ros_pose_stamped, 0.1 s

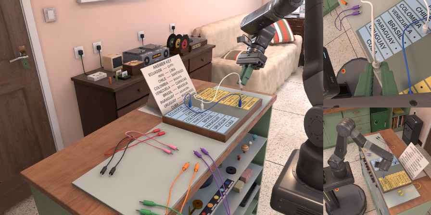R 408 -201 182, 8 65 -76, 89 -39 -25, 12. Base. Camera 38 799 562, 56 -71 -43, -80 -60 -4
pose: {position: {x: 0.4076, y: -0.2011, z: 0.1821}, orientation: {x: -0.808, y: -0.476, z: -0.211, w: 0.276}}
gripper: {position: 0.0115}
base: {forward: 0.0000, left: 0.0000, turn_left: 0.000}

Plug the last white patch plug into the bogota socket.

pose: {position: {x: 0.4014, y: -0.2450, z: 0.1619}, orientation: {x: -0.713, y: -0.594, z: -0.248, w: 0.278}}
gripper: {position: 0.0000}
